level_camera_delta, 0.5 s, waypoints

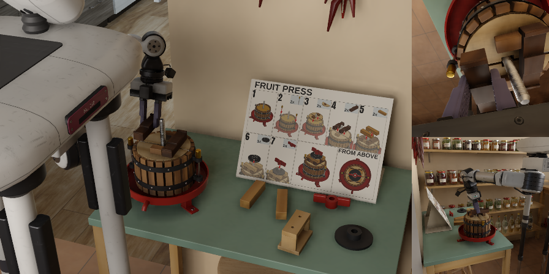R -182 894 1592, -9 97 -23, 93 0 -36, 29. Base. Camera 1113, -1 51 86, 100 3 0

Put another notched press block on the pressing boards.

R511512496500500500471 B500500500
